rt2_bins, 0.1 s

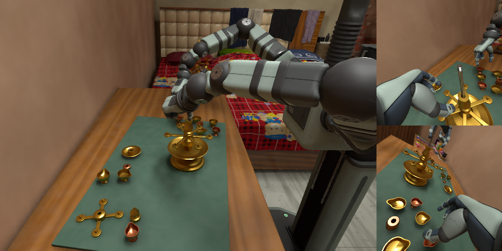R 507 -233 112, -20 16 -97, 64 76 -1, 35, tips 13 7 105, 13 72 106, 5 37 63, -8 34 56. L 518 52 213, -20 -49 -85, -92 40 -2, 33, tips 13 -8 104, 12 -71 105, 6 -36 62, -8 -34 55. Base. Camera 508 693 547, -2 -87 -50, -100 1 2

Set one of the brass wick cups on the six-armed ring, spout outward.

0 128 128 125 129 129 128 145 128 128 128 128 128 128 128 128 128 128 128 128 134 133 127 129 128 142 144 128 128 128 128 128 128 128 128 128 128 128 128 128 128 128
